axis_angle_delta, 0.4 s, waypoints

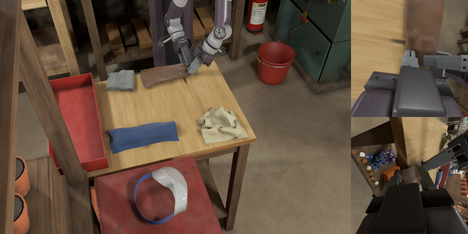R 407 -57 801, 81 11 -58, 57 9 82, 51. L 474 -57 820, -3 -58 -81, -100 1 3, 2. Base. Camera 1671 -406 1874, -66 15 -74, 25 97 -3

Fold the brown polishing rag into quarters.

right position: -0.4 0.0 1.3; rotation: 0.14 0.99 0.06 0.1; gripper: 3.5
left position: -0.2 0.0 -0.3; rotation: 0.65 0.75 -0.15 0.2; gripper: 0.0
base: 0.0 0.0 0.0
